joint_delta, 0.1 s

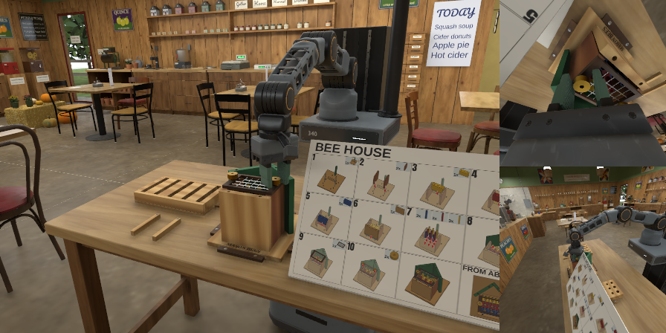R joints -6 67 45 0 68 -51, 683 69 171, 0 0 -100, 85 -53 0, 33. Torso joints 578. Base. Camera 1347 435 468, -79 -52 -33, -54 84 -3

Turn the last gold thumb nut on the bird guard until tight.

R500500500500500470500
